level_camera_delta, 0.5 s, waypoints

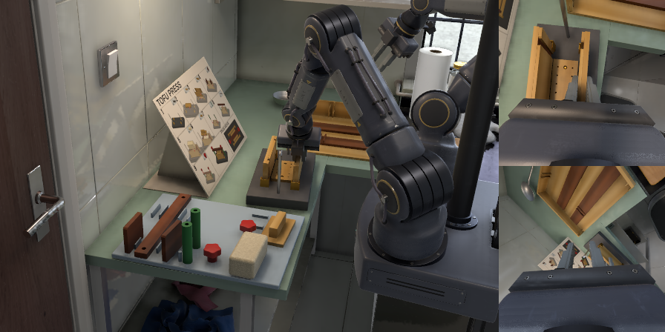R 376 483 1640, -41 85 33, 43 50 -75, 29. L 158 712 1494, 9 83 54, 99 0 -17, 14. Base. Camera 1598, 1 45 89, 100 -3 0

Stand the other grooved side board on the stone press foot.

R500500500 L500501500500500500515 B500500500
